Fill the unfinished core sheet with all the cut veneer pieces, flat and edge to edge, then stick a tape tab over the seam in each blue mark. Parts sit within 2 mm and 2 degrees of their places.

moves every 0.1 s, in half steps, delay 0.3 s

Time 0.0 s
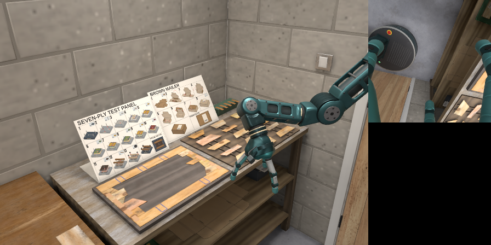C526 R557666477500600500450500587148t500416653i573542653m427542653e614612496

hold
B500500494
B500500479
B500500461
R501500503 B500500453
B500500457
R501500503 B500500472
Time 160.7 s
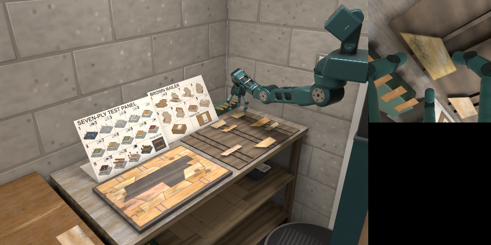C526 R575704710500600500472500404080t500452652i542524653m458524652e604655637

hold
hold
R498510499
R498518499
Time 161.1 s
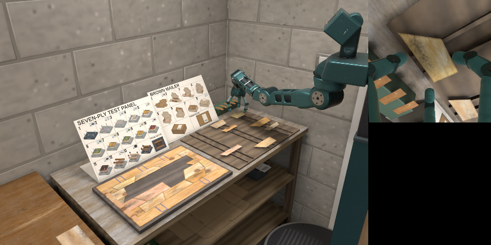C526 R575704710500600500472500404080t500452652i542524653m458524652e604656637

R500522500
R500522500
R500522500
R500516500
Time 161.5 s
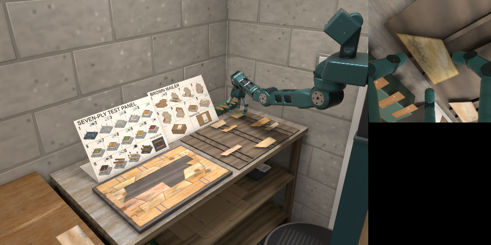C526 R575707710500600500472500404080t500452652i542524653m458524652e604657637

R500508500
hold
hold
Rt500503500i498499500m502499500
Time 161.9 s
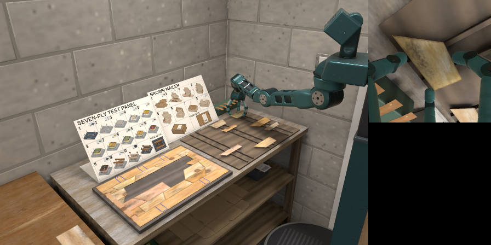C526 R575711710500600500472500404080t500452652i542524653m458524652e604657636

Rt500508500i493496500m507496500
Rt500512500i490494500m510494500
Rt500511500i489494500m510494500
Rt500499500i498499499m501499500
Rt500500499i495497498m503498498
hold
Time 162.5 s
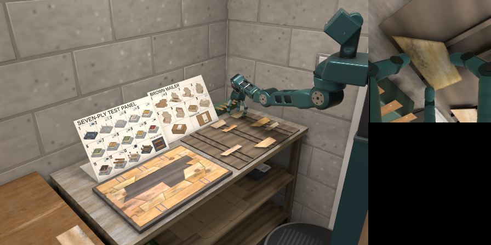C526 R575710710500600500472500404068t500459652i537522653m463521652e604657636

R500502500m503498499
hold
R500496500
R500488500
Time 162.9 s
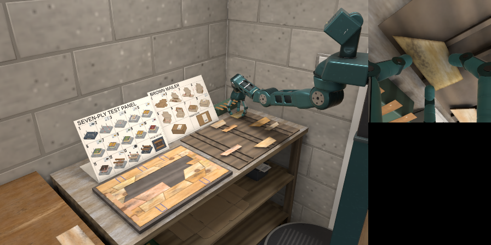C526 R575710710500600500472500404064t500461652i537521652m465520652e604657636

R500476500
R500468500
R500462500
R500462500
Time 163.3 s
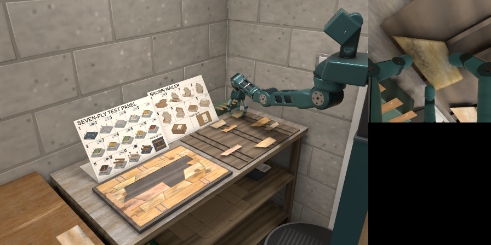C526 R575708710500600500471500404064t500461652i537521652m466520652e604657636

R500470500
R500482500
R500492500
hold
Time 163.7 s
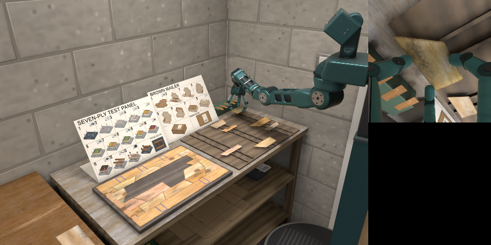C526 R575700710500600500472500404064t500461652i537521652m466520652e603655637

hold
R500494500
R500482500e500482500
R500466500e500464500
R500454500e500454500
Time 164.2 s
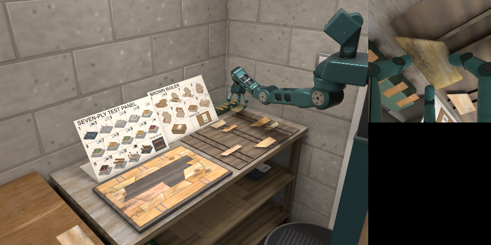C526 R575699710500600500472500404064t500461652i537521652m466520652e603654637

R501448498e499452502
R500448500e499452502
R499452502e500454500
R500460500e500460500
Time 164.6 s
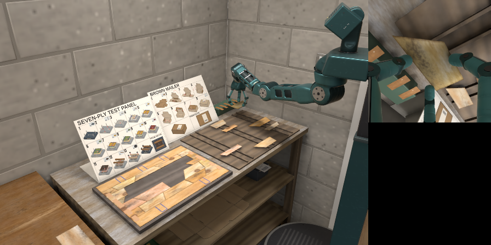C526 R575693710500600500472500404064t500461652i537521652m466520652e603648637

R500464500e500462500
R500476500e501466498
hold
hold
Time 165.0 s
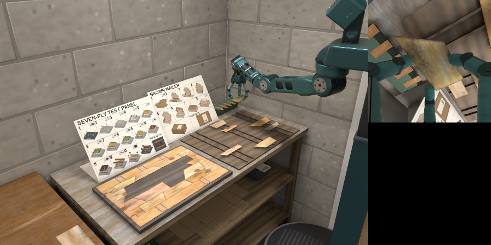C526 R575681710500600500472500404064t500461652i537521652m466520652e603636637

hold
hold
hold
B500500501
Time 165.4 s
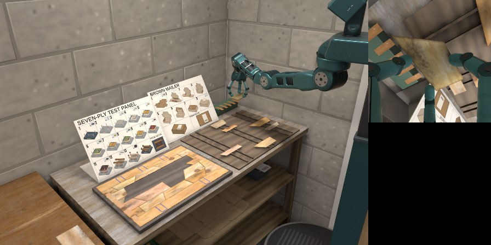C526 R575679710500600500472500404064t500461652i537521652m466520652e603634637

B500500505
B500500512
B500500520
R497498496 B500500528
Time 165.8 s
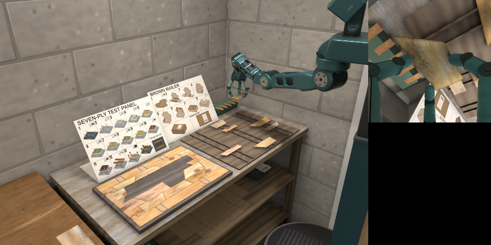C526 R574679709500600500472500404064t500461652i537521652m466520652e603634637

B500500535
B500500541
R498500499 B500500548
B500500554
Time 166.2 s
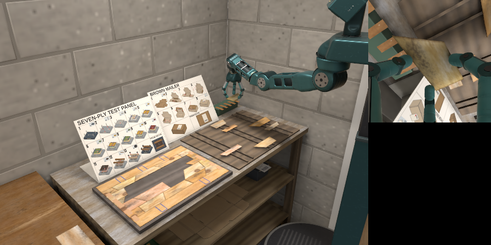C526 R562679702500600500480500402064t500461652i537521652m466520652e597634632

R498500499 B500500560
B500500565
B500500569
B500500573
